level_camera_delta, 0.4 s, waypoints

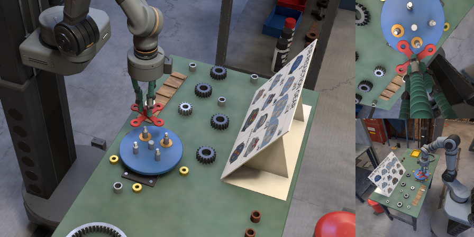R -57 1007 1080, 1 100 -1, -58 -1 -81, 21. Base. Camera 1135, 2 70 72, 100 -3 0

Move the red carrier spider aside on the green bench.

R485517559501426501492 B500500500
